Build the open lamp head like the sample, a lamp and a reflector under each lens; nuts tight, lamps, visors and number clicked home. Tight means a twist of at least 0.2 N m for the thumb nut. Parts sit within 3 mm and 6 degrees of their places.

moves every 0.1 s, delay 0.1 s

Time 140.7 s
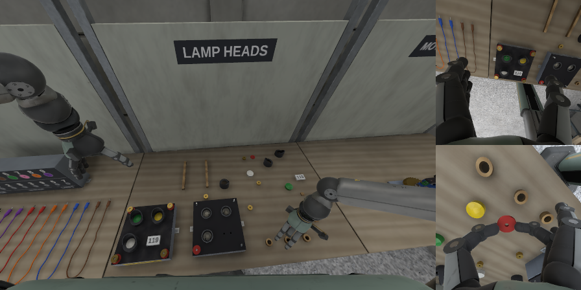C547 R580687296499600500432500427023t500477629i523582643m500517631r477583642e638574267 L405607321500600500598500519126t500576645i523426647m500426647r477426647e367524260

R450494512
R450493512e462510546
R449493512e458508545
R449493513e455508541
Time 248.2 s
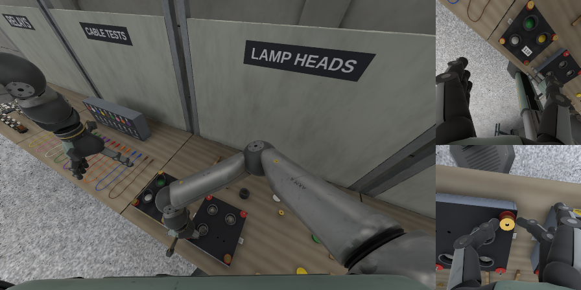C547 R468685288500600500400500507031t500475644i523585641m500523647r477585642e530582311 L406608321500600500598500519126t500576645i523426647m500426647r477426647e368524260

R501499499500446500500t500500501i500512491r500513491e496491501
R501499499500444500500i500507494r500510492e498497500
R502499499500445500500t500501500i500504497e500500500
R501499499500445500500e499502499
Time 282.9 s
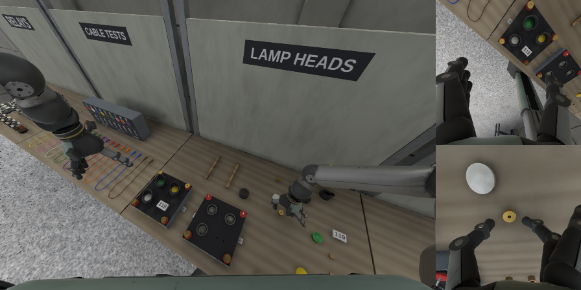C547 R583696316499600500587501450043t500468645i523602629m500529647r477602629e629574284 L405607321500600500598500519126t500576645i523426647m500426647r477426647e367524260

R502509499t500505500m500494500
R501510499t500505500m500494500
R500508499t500505500m500494500
R500505499t500505500m500494500
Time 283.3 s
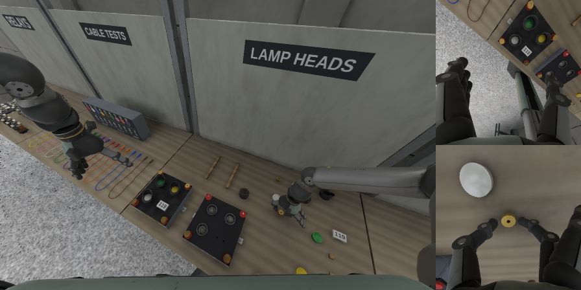C547 R583700316499600500587501450032t500473645i523602629m500523647r477602629e628575285 L405607321500600500598500519126t500576645i523426647m500426647r477426647e367524260

Rt500505500m500494500
Rt500505500m500494500
Rt500505500m500494500
Rt500504499m500493498r500500501
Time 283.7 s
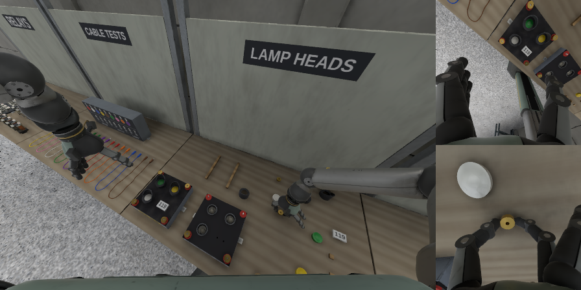C547 R583701316499600500587501450023t500477645i523602629m500518648r477602629e628576285 L405607321500600500598500519126t500576645i523426647m500426647r477426647e367524260

Rt500508497i500497503m500486494r500496503
Rt500512495i500494505m500480490r500494505
R500497499t500513495i500494505r500494505
R500491499t500514495i500494505m500480492r500494505
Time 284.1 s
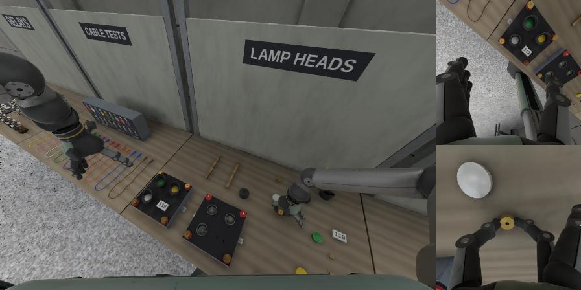C547 R583701316499600500587501450020t500478645i523599633m500516646r477598633e628576285 L405607321500600500598500519126t500576645i523426647m500426647r477426647e367524259

R494486500500497500500i500494505r500494505
R480484502500490500500i500494505r500493505
R465483504501483500500i500494504r500493504
R454485506501479500500r500493504
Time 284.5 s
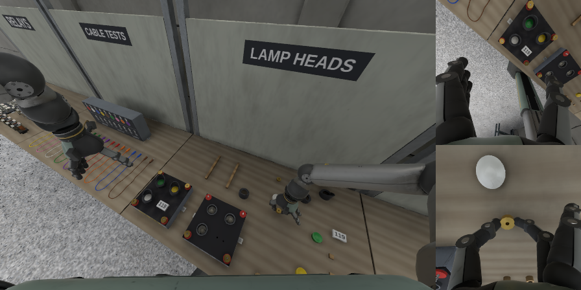C547 R575694317499600500593501463020t500479645i523590639m500516647r477590639e625574289 L405607321500600500598500519126t500576645i523426647m500426647r477426647e366524260

R448486507500476499500r500493504e465498536
R447487507499475499500r500493504e460497537
R447487507500475500500r500493504e459497533
R447487506500475501500e458495530
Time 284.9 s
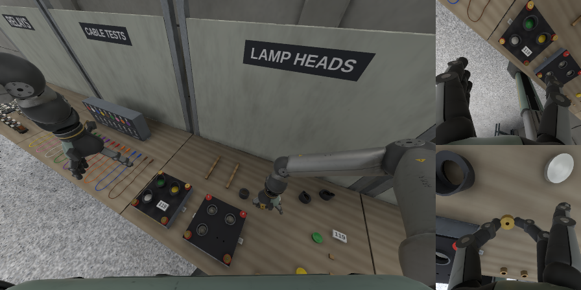C547 R555689320500600500600500494020t500479645i523585643m500516647r477583643e614573300 L405608321500600500598500519126t500576645i523426647m500426647r477426647e367524259

R448487505500475500500
R448487506500475500500
R447488507500475500500
R447487507500475501500
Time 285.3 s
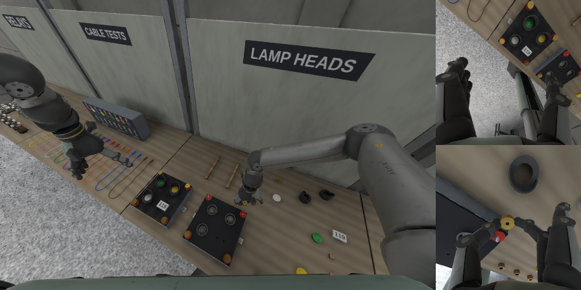C547 R532684323500600500595500531020t500479645i523585643m500516647r477579645e595571312 L405608321500600500598500519126t500576645i523426647m500426647r477426647e367524259

R448487507501475501500
R449487507501476500500
R448487506500475500500
R449487506500475500500
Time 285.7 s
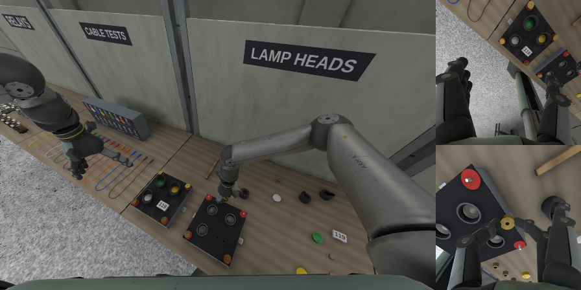C547 R506678327500600500573500568020t500479645i523585643m500516647r477579645e568568319 L405608321500600500598500519126t500576645i523426647m500426647r477426647e367524259

R456492506500479501500
R472503503500487501500
R487509501501493500500
R497506500
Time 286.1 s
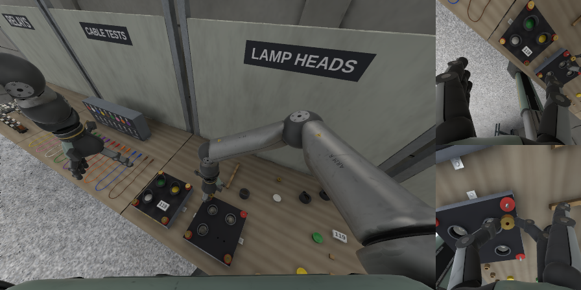C547 R492678329500600500556500583020t500479645i523585643m500516647r477579645e555568319 L406608321500600500598500519126t500576645i523426647m500426647r477426647e368524259

R501501499
hold
hold
hold
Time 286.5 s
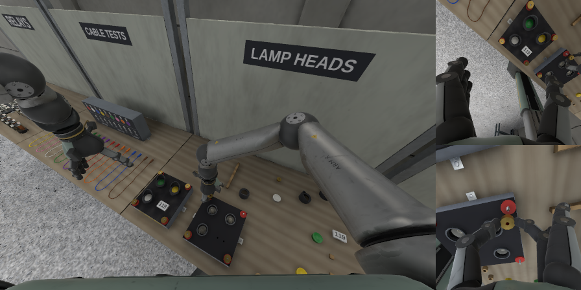C547 R492679329500600500556500583020t500479645i523585643m500516647r477579645e554568319 L405608321500600500598500519126t500576645i523426647m500426647r477426647e367524259

hold
hold
R502499499
hold
hold
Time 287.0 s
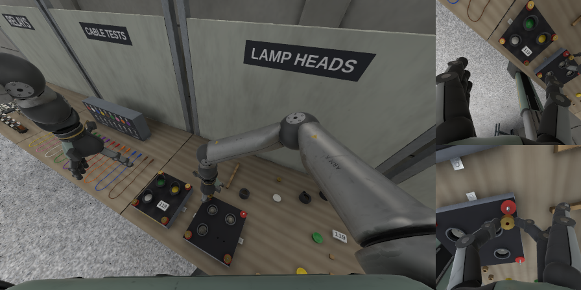C547 R492679329500600500556500583020t500479645i523585643m500516647r477579645e554568319 L405608321500600500598500519126t500576645i523426647m500426647r477426647e367524259

hold
R498501501
R496503504
R496503504
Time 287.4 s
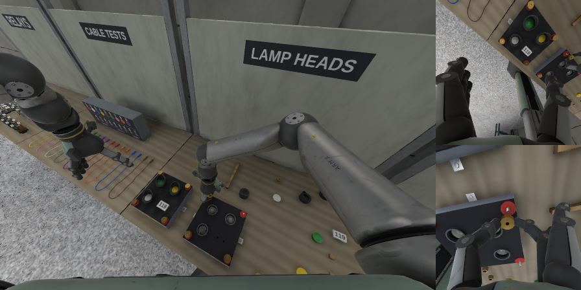C547 R491680330500600500556500583020t500479645i523585643m500516647r477579645e553569319 L405608321500600500598500519126t500576645i523426647m500426647r477426647e367524259

R496502503
R498501501
R500500500
hold
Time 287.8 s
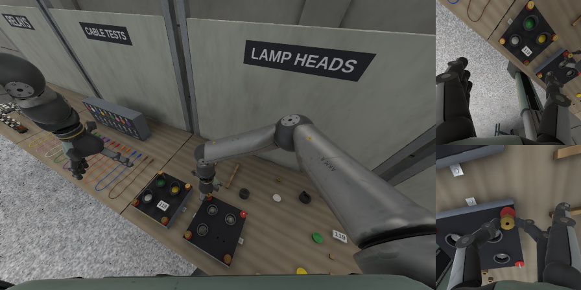C547 R489681331500600500556500583020t500479645i523585643m500516647r477579645e551569319 L406608321500600500598500519126t500576645i523426647m500426647r477426647e367524259

hold
R500500499
R500501499
R500502499
R501503499
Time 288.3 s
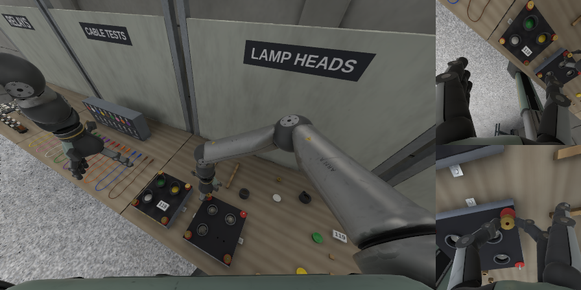C547 R489681331500600500556500583020t500479645i523585643m500516647r477579645e551570319 L405608321500600500598500519126t500576645i523426647m500426647r477426647e367524259

R501506498
R501508498
R501506499
hold
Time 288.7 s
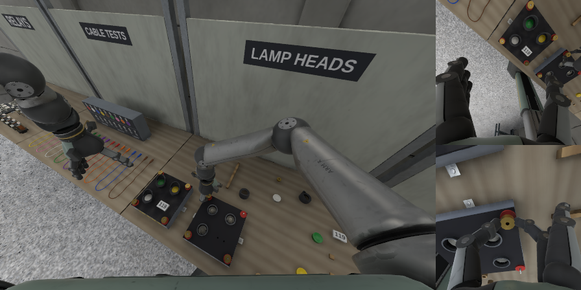C547 R489684331500600500556500583020t500479645i523585643m500516647r477579645e550572319 L405608321500600500598500519126t500576645i523426647m500426647r477426647e367524259

hold
R501500499500507500500
R501500499500518500500
R501500499500534501500
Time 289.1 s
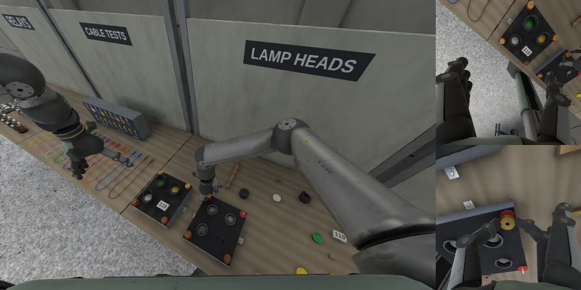C547 R489684331500600500562500578020t500479645i523585643m500516647r477579645e550572319 L405608321500600500598500519126t500576645i523426647m500426647r477426647e367524259

R501500498500548501500
R500500498500555500500
R500500498500555500500
R500500498500555501500
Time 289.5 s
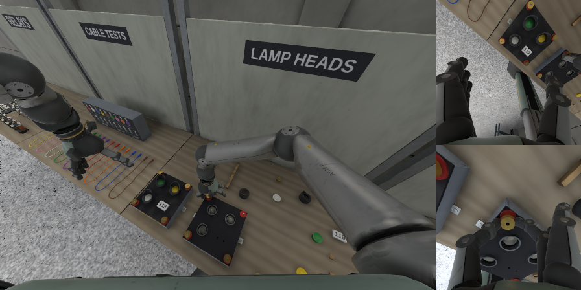C547 R489684331500600500599500510020t500479645i523585643m500517647r477579645e554580317 L405608321500600500598500519126t500576645i523426647m500426647r477426647e367524259

R500500498500557501500
R500500498500557500500e500510497
R500500498500557500500e498504499
R499500498500556500500e497500500
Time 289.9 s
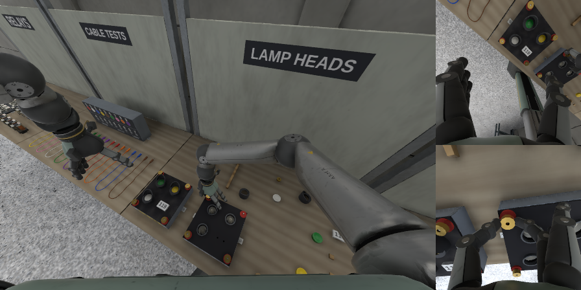C547 R489685330500600500580500440020t500479645i523585643m500517647r477579645e555584316 L405608321500600500598500519126t500576645i523426647m500426647r477426647e367524259

R499500498500555500500e498502499
R499500498500555500500e498501499
R500500498500556500500e498499500
R499499498500555500500e497500500
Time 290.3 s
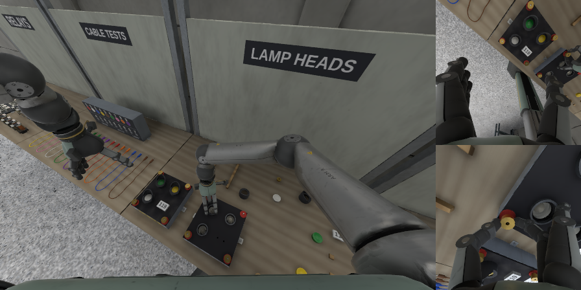C547 R489684330500600500500500400019t500479645i523585643m500516647r477579645e555584316 L405608321500600500598500519126t500576645i523426647m500426647r477426647e367524259

R499499498500556500500e498500500
R499500498500556500500e498502499
R499500499501555500500e498501499
R499499499501556500500e497498500
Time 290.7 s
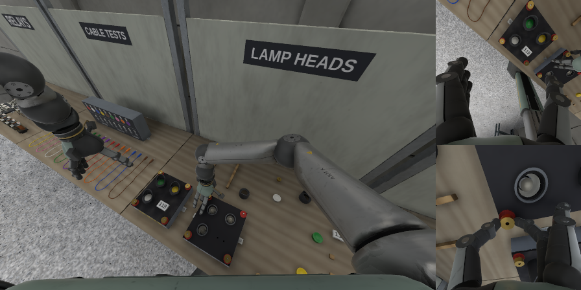C547 R489684330500600500433500426019t500479645i523585643m500516647r477579645e555584316 L405607321500600500598500519126t500576645i523426647m500426647r477426647e367524259

R499499499500555501500e498501500
R499500499500556501500e498500500
R500500499500556500500e498501499
R500499499500556500500e498502499
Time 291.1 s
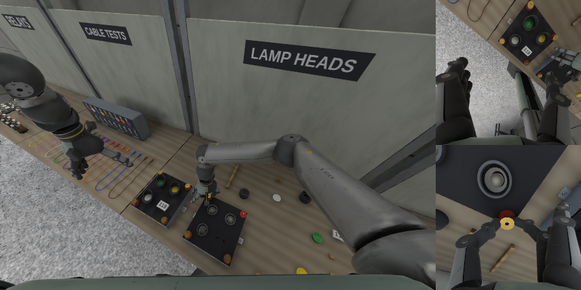C547 R489685331500600500400500510020t500478645i523585643m500516647r477579645e554584316 L405608321500600500598500519126t500576645i523426647m500426647r477426647e367524259

R500499499500556500500e498500500
R500499499500556501500e499501500
R500499499500556501500e499500500
R500499499500555500500e499503499
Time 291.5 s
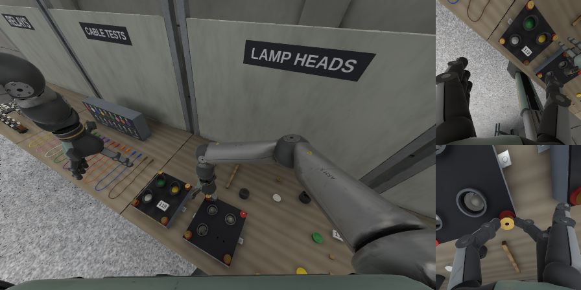C547 R489685331500600500433500574020t500478645i523585643m500516647r477579645e555585316 L405608321500600500598500519126t500576645i523426647m500426647r477426647e367524259

R500499499500551500500
R500499499500532500500
R500499499500512500500
hold
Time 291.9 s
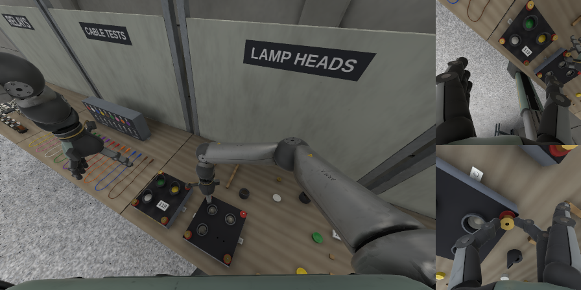C547 R489684331500600500486500599020t500479645i523585643m500516647r477579645e555587315 L405607321500600500598500519126t500576645i523426647m500426647r477426647e367524259

hold
R500500498500498501500t500510497i500503498m500485494
R500500498500496501500t500504499i500501499m500495498
R500500497500491500500t500499500i500501500m500501500
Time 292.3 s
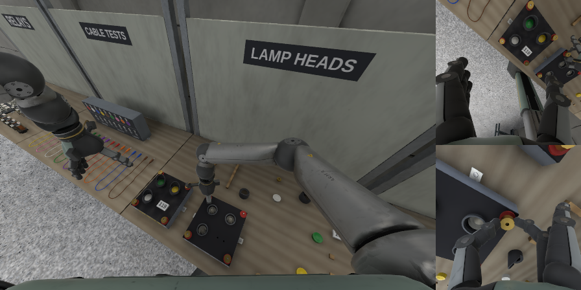C547 R489684331499600500484500599020t500478645i523584643m500516647r477579645e556587315 L405607321500600500598500519126t500576645i523426647m500426647r477426647e367524259

R500500497500483500500
R500501498500468500500t500499500i500502499e496491502
R501500499500454500500t500498500m500499500
R502499499500446500500t500496500i500502499m500502500r500503499e493481505
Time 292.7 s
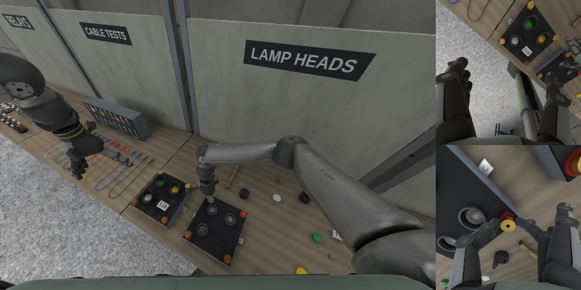C547 R489685331500600500443500582024t500477645i523585642m500518647r477579645e555584316 L405608321500600500598500519126t500576645i523426647m500426647r477426647e367524259

R503499499500445500500t500494500i500507495m500506500r500510495
R502499499500446500500m500506499r500513492
R502499499500447500500t500498500i500511492r500511493
R501499499500447500500t500501500r500509493e491483502
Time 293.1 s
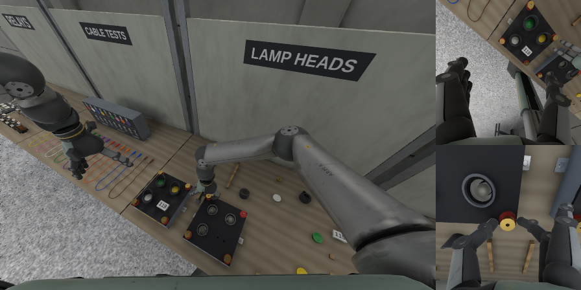C547 R489685330500600500403500524033t500472645i523588641m500523647r477589640e553578318 L406607321500600500598500519126t500576645i523426647m500426647r477426647e367524259

R501499499500446500500t500502500r500510492
R502499499500447500500t500502500i500509492r500509493
R502499499500446500500e489482501
R501499499500446500500i500507494m500499500r500503497
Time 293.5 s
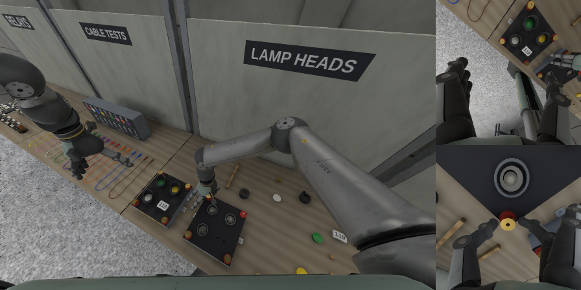C547 R489685330500600500421500438033t500474645i523597634m500525646r477602630e548569319 L406608321500600500598500519126t500576645i523426647m500426647r477426647e367524259

R501499499499447500500r500501499
R501499499499446500500i500503497e492492499
R501499499500447501500i500502498e499499500
R501500499500447501500r500503497e500502500
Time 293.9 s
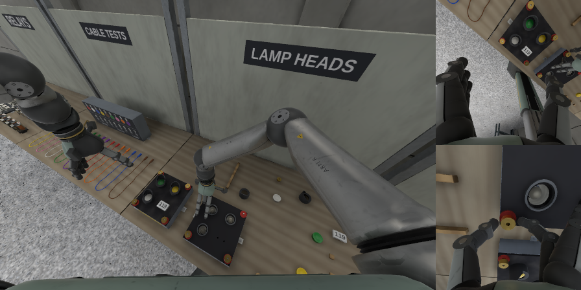C547 R489685330500600500490500400032t500474645i523601630m500524646r477600631e545564319 L406608321500600500598500519126t500576645i523426647m500426647r477426647e367524259

R502499499500446500500e498502500
R501499499500447500500e499500499
R501499499500447500500r500503497e498502500
R501499499500447500500e498503500
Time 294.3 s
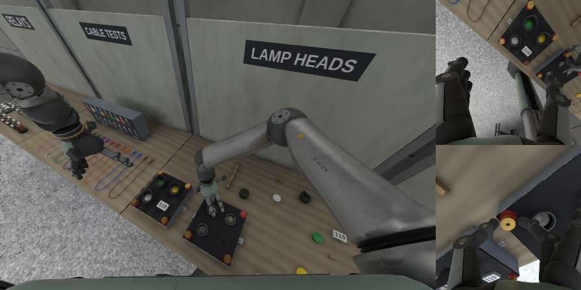C547 R489685330500600500565500424032t500474645i523602630m500524646r477600631e545564319 L405607321500600500598500519126t500576645i523426647m500426647r477426647e367524259

R501499499500445501500e497498500
R501499499500446501500e497498500
R501499499500446500500r500503498e497502500
R501499499500447500500e497502500
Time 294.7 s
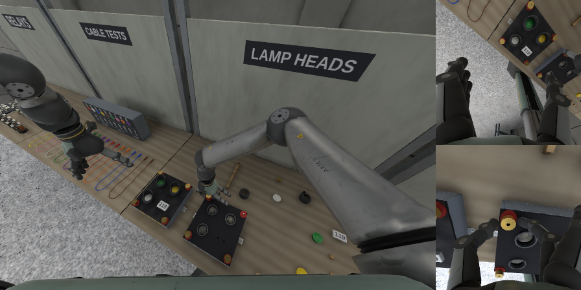C547 R489685330500600500599500486032t500474645i523602630m500524646r477600631e545564319 L406608321500600500598500519126t500576645i523426647m500426647r477426647e367524259

R501499499500447501500e499499500
R501499499500447501500e499500500
R502500499500446500500
R501500499500447500500e489491498
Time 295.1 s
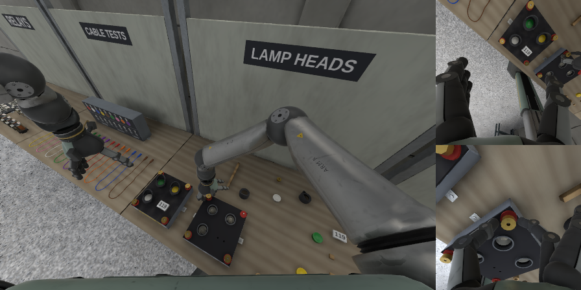C547 R489685331500600500573500569032t500474645i523602629m500524646r477602629e544563318 L405608321500600500598500519126t500576645i523426647m500426647r477426647e367524259

R501499499500450500500
R501498499500470500500
R502499499500489500500
hold
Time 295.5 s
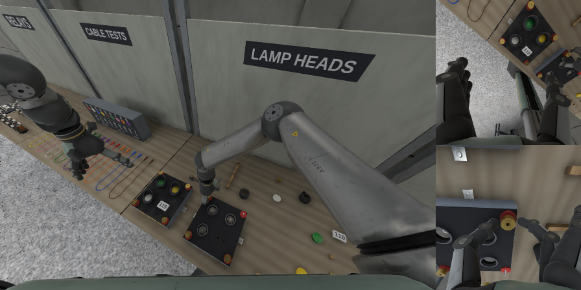C547 R489685331500600500533500594032t500474645i523602629m500524646r477603629e541560318 L406608321500600500598500519126t500576645i523426647m500426647r477426647e367524259

hold
R501499499500502500500t500502500m500499500
R500499498500504500500t500505500m500496500
R500499498500506500500
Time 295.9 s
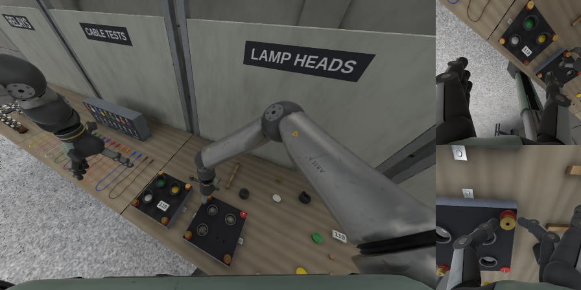C547 R489685331500600500534500594031t500475645i523602629m500523646r477603629e541559318 L406608321500600500598500519126t500576645i523426647m500426647r477426647e367524259

R501499499500509500500t500505500m500496500
R501499499501517500500t500505500m500496500
R501500499501526500500t500505500m500496500
R501500499500538501500t500502499m500497499
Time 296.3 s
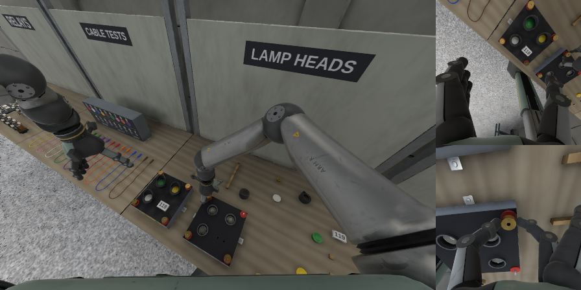C547 R489685330500600500557500582022t500480645i523602629m500520647r477603629e543562318 L406608321500600500598500519126t500576645i523426647m500426647r477426647e367524259

R501499499500548501500t500506497i500497503m500489496r500496503
R501499499500553500500t500510496i500494505m500482493r500494505
R501499499500553500500t500512495m500481492r500494505
R501499499500553500500t500512496i500494505m500481493r500494505
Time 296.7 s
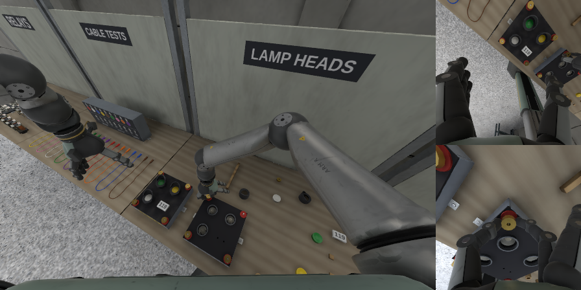C547 R489685330499600500598501520020t500480645i523598633m500518646r477598633e548570318 L406608321500600500598500519126t500576645i523426647m500426647r477426647e367524259

R500499499500554500500i500494505r500494505
R500499499501553500500i500493505r500493505
R500499498501553500500r500493504
R500499499500554500500r500493504
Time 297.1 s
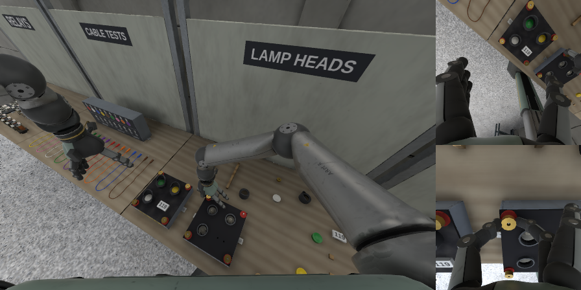C547 R489686331499600500588501452020t500481644i523591638m500518646r477591638e552576318 L405608321500600500598500519126t500576645i523426647m500426647r477426647e367524259

R500499499500554500500i500495503r500493504
R500498499500553500500i500495503r500493504
R500498498500553500500i500495503r500493504e502513497
R500499498500553500500
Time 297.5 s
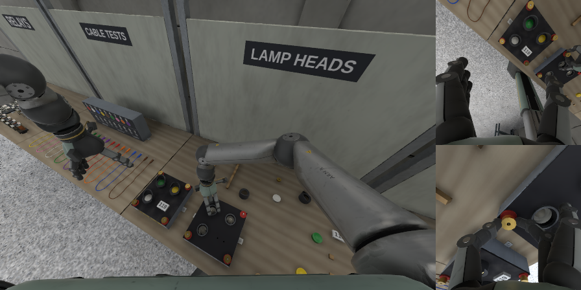C547 R489685330500600500516500401020t500481645i523585642m500518646r477582643e555584316 L405608321500600500598500519126t500576645i523426647m500426647r477426647e367524259

R500499498500554500500i500497501r500496502e499504499
R500498499500553500500e498496501
R500498499501554500500t500513495i500498501e498499500
R500499498501554500500i500496502e498499500
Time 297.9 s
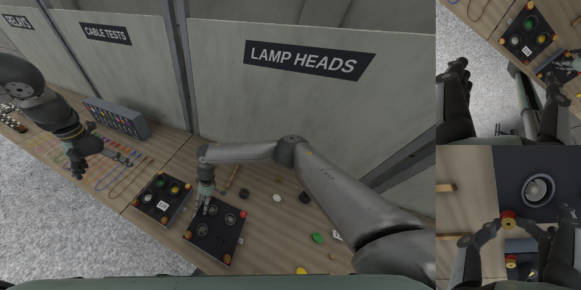C547 R489685331500600500449500414020t500481645i523582643m500518646r477579645e555585316 L405608321500600500598500519126t500576645i523426647m500426647r477426647e367524259

R500499498500554501500e498498501
R500498499500553501500e498498501
R500498499500554500500e498500500
R499499498500553500500e498502499
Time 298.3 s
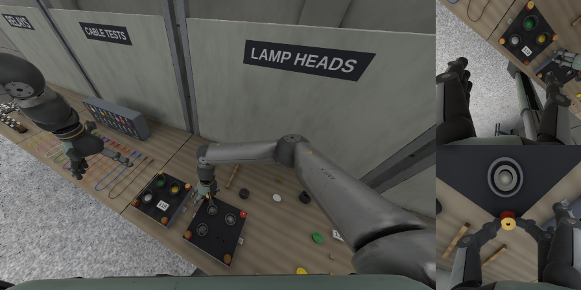C547 R489685331500600500401500488020t500480645i523579645m500518646r477578645e555584316 L405607321500600500598500519126t500576645i523426647m500426647r477426647e367524259

R499499499500554500500e498501499
R500498499500554500500e499502499
R500498499500554500500e499499500
R500498499500553501500e500501500
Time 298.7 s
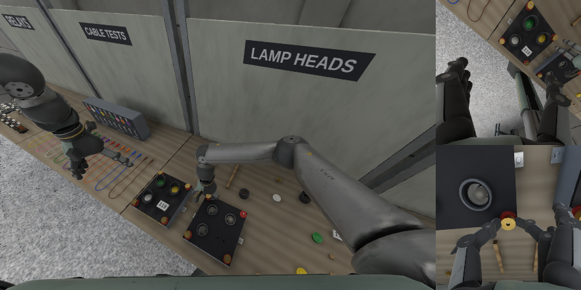C547 R489685330500600500417500556020t500480645i523579645m500518646r477578645e555585316 L405608321500600500598500519126t500576645i523426647m500426647r477426647e367524259

R499498499501554500500
R499498499501554500500
R499498499500550501500
R500498499500532501500
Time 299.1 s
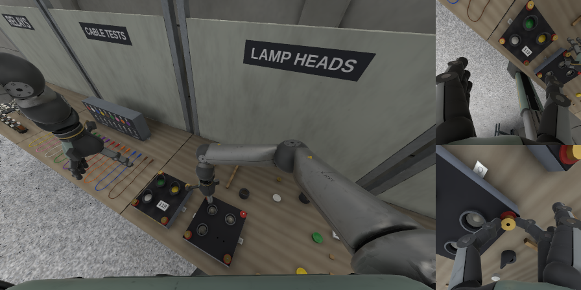C547 R489685330500600500482500598020t500480645i523579645m500518646r477578645e555588315 L405607321500600500598500519126t500576645i523426647m500426647r477426647e367524259

R500498499500511500500
hold
hold
R499498499500498501500t500507498m500491497
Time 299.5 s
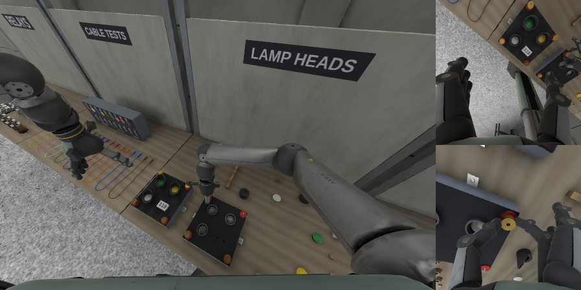C547 R489685330500600500501500600020t500480645i523579645m500518646r477578645e556591314 L405608321500600500598500519126t500576645i523426647m500426647r477426647e367524259

R499498499500496501500t500499500m500499500
R500498499501491500500m500501500
R500498499501483500500t500499500
R500499499500468500500m500501500e496488504
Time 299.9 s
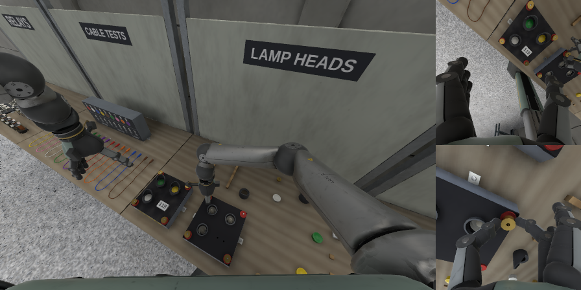C547 R489685331500600500491500600023t500478645i523579645m500519647r477578645e556591314 L405607321500600500598500519126t500576645i523426647m500426647r477426647e367524259

R501500499500454500500t500499500e493476508
R503499499500448500500t500496500m500504500
R503499499500447500500t500496500e492478506
R502499499500447500500t500496499e494486503
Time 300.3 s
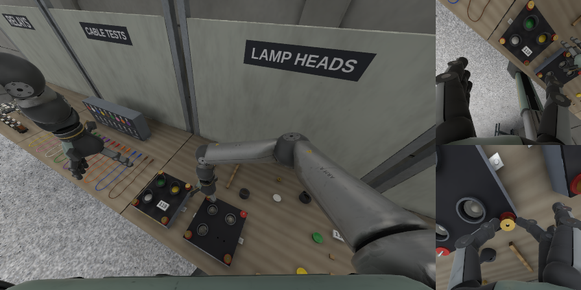C547 R489685331500600500431500572027t500476645i523579645m500521647r477578645e555583317 L406608321500600500598500519126t500576645i523426647m500426647r477426647e367524259

R502499499500447500500t500499500i500512494r500512494
R502500499499447500500i500514492r500516490
R501499500500447500500i500513492r500517489
R501499499500446500500i500507495r500512491e490482502
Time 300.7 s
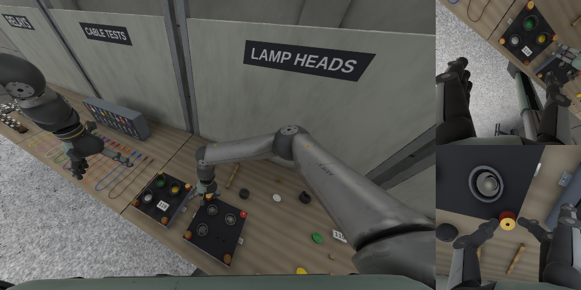C547 R489685331500600500400500501032t500474645i523590639m500524647r477590639e552577318 L405608321500600500598500519126t500576645i523426647m500426647r477426647e367524259

R502499498500447500500i500513489r500510493
R502499499500447500500i500512490r500506495
R501499499500448500500i500508493e488481500
R502499499500447500500i500506494
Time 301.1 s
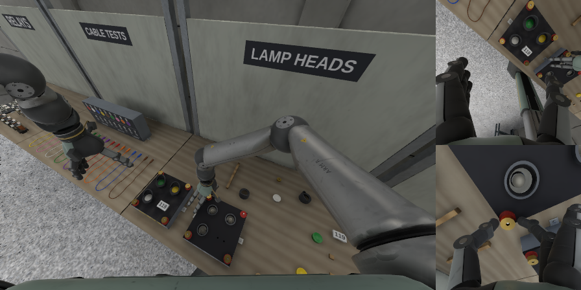C547 R489685331500600500429500429031t500474645i523598633m500524647r477601631e549570319 L406608321500600500598500519126t500576645i523426647m500426647r477426647e367524259

R502499499500447500500i500504496r500503497
R501499499500448500500r500503497e497496499
R501499499500447500500e500504500
R502500499500447500500r500503497e499503500
